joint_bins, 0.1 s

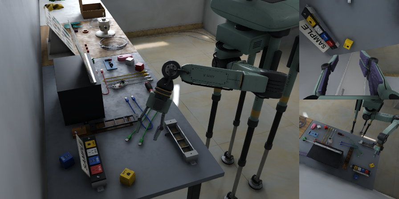R joints -75 106 77 113 97 78 86, 767 152 953, 51 15 -85, -70 65 -31, 60. Torso joints 590. Base. Camera 1154 806 1632, -43 -70 -57, -85 52 0

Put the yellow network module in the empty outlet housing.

139 127 135 111 127 126 155 127 128 128 128 128
